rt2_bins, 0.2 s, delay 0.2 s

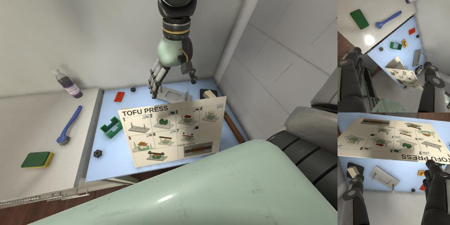R 390 -130 353, 0 0 -100, 0 100 0, 126, tips 0 -75 145, 23 74 147, 0 74 147, -23 74 147. L 353 416 437, 43 -28 -86, 59 -63 50, 126, tips 0 76 145, 23 -74 147, 0 -74 147, -23 -74 147. Base. Camera 120 -21 609, 54 -18 -82, -32 -95 0

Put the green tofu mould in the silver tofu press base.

0 128 128 128 128 128 128 0 128 128 128 128 128 128 128 128 128 128 128 128 128 125 123 116 123 129 0 128 128 128 128 128 128 128 128 128 128 128 128 128 128 128
